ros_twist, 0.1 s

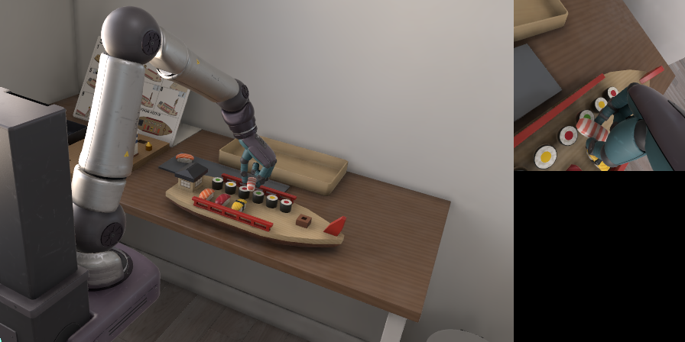R 495 -114 109, -7 19 -98, 36 -91 -21, 9, tips 15 30 124, 15 64 125, 6 44 68, -10 41 61, -21 40 56. Base. Camera -534 -589 721, 81 37 -46, 46 -88 10

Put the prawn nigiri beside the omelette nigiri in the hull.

twist: {linear: {x: -0.105, y: -0.083, z: -0.036}, angular: {x: 0.03, y: -0.06, z: -0.70}}
gripper: {position: 0.000}
thumb: {thumb_x: 0.000, thumb_y: 0.000, thumb_z: 0.000}
index: {index_x: 0.000, index_y: 0.000, index_z: 0.000}
middle: {middle_x: 0.000, middle_y: 0.000, middle_z: 0.000}
ring: {ring_x: 0.000, ring_y: 0.000, ring_z: 0.000}
little: {little_x: 0.000, little_y: 0.000, little_z: 0.000}
cmd_vel: {linear: {x: 0.000, y: 0.000}, angular: {z: 0.00}}
